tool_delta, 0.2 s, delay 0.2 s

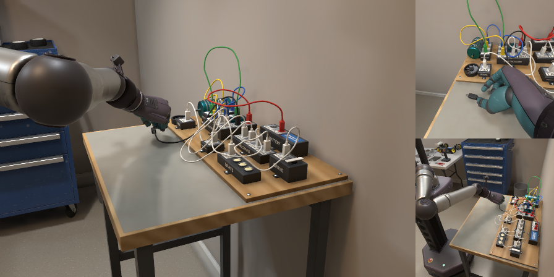R -156 327 1042, -17 75 63, 97 0 25, 6, tips 15 31 125, 16 62 126, 6 43 74, -10 40 66, -21 39 60. Base. Camera 1190, -1 34 94, 100 2 0

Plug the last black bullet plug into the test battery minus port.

R499501507500500500499t500500500i500500500m500500500l500500500 B500500500
